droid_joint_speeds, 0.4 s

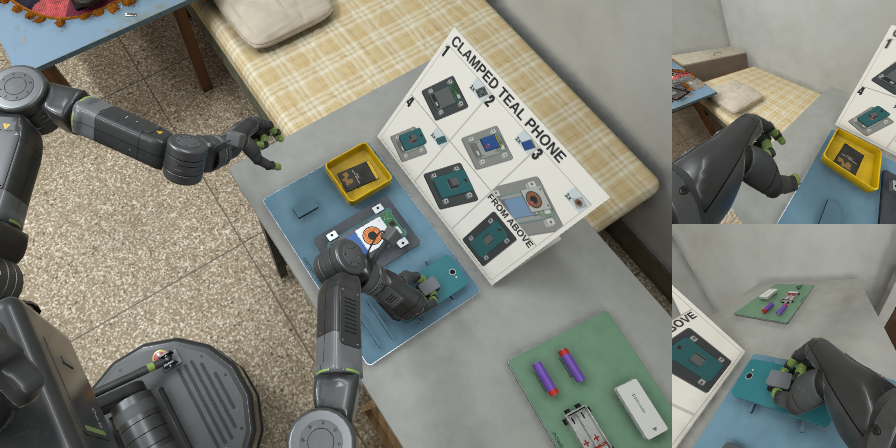R joints 99 12 -104 68 -138 93 -14, 709 -139 37, 68 0 -73, 0 -100 0, 10, tips 15 29 124, 15 64 125, 6 43 73, -10 40 65, -22 39 59. L joints 103 58 -96 116 39 -73 135, 602 255 99, 52 -38 -77, -58 -81 0, 33, tips 15 -14 124, 15 -80 125, 6 -44 74, -10 -40 66, -21 -39 60. Torso joints 180. Base. Camera 413 -246 1013, 21 30 -93, 84 -54 1

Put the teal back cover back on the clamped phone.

[0.04, 0.00, 0.02, 0.02, 0.02, 0.03, -0.02, 1.00, 0.000, -0.005, 0.002, -0.001, 0.003, 0.002, 0.000, 0.000, -0.006, 0.000, 0.000, -0.009, 0.002, 0.001, -0.007, 0.00, 0.00, 0.00, 0.00, 0.00, 0.00, 0.00, 0.65, 0.000, 0.000, 0.000, 0.000, 0.000, 0.000, 0.000, 0.000, 0.000, 0.000, 0.000, 0.000, 0.000, 0.000, 0.000, 0.000, 0.000, 0.000, 0.000]
